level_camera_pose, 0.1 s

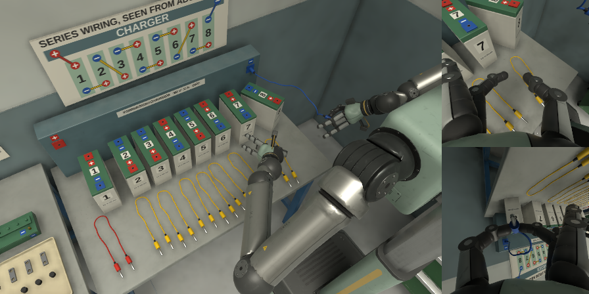R 463 1000 847, -67 70 25, -44 -10 -89, 10, tips 0 -15 129, 23 88 141, 0 12 131, -23 77 145. L 217 1000 700, 18 59 78, 97 3 -25, 25, tips 0 23 145, 23 -99 132, 0 -20 146, -23 -101 131. Base. Camera 1918, 2 82 57, 100 -2 0
R616750462433570525456490411010t500500500i500500500m500500500r500500500 L554750425518559578597503475025t500500500i500500500m500500500r500500500 B500500500

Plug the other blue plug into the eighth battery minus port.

R611749462420557520466485407000t500509495m500486491r500501500 L561746433507561579599504488027t500501500i500498498m500499500r500498498
